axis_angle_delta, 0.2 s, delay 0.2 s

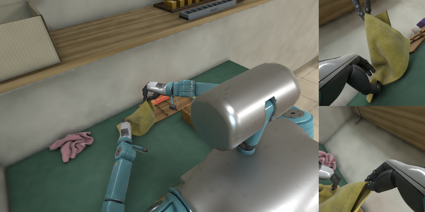R 623 -25 203, 50 29 -82, 71 41 58, 0, tips 15 39 125, 26 48 125, 5 51 126. L 646 94 34, 62 -25 -74, -69 28 -67, 35, tips 15 -21 124, 21 -71 125, 4 -71 125. Base. Camera -37 298 794, 64 -38 -66, -55 -83 -6

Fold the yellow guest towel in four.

right position: 0.0 0.0 0.0; thumb: 0.2 2.4 -0.9; index: -0.6 -1.3 -0.6; middle: 0.0 -0.7 -0.3
left position: -0.4 0.2 -0.2; gripper: 2.3; thumb: 0.0 -0.6 0.0; index: 0.0 0.7 0.0; middle: 0.0 0.7 0.0
base: 0.0 0.0 0.0
